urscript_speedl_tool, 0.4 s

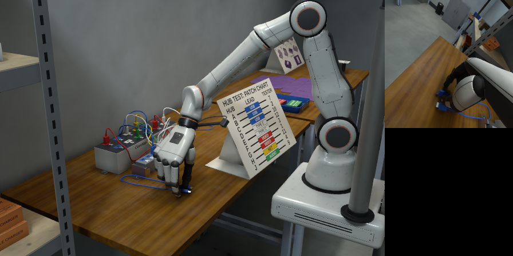R -34 657 1187, 2 100 4, -56 4 -83, 12, tips 21 43 177, 31 90 178, 1 62 106, -14 58 94, -30 55 84. Base. Camera 1560, 0 36 93, 100 -1 0

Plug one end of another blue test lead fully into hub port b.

speedl(in_tool([0.001, 0.000, 0.001, 0.00, 0.00, 0.00]), a=5)
rq_move(235)
set_thumb([0.000, 0.001, -0.003])
set_index([0.000, 0.000, 0.000])
set_middle([0.000, 0.000, 0.000])
set_ring([-0.003, 0.001, 0.001])
set_little([0.000, 0.000, 0.000])
set_base([0.000, 0.000, 0.000])
